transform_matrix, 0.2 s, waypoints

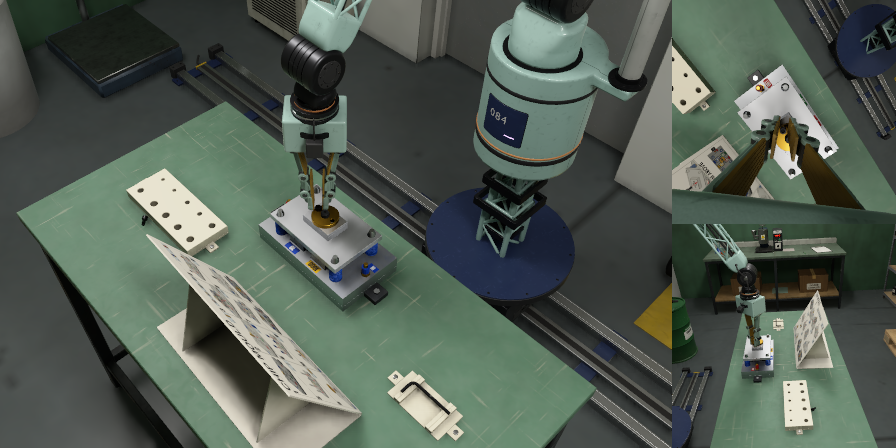R 752 -32 154, 0 -1 -100, -73 69 -1, 17. Base. Camera 1391 741 1198, -44 -50 -75, -74 67 -1
matrix: -0.688 -0.726 -0.002 0.752 -0.726 0.688 -0.012 -0.032 0.010 -0.007 -1.000 0.154; gripper: 0.017
base: 0.000 0.000 0.000

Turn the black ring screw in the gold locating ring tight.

matrix: -0.461 -0.887 -0.007 0.755 -0.887 0.461 -0.005 -0.034 0.008 0.004 -1.000 0.154; gripper: 0.027
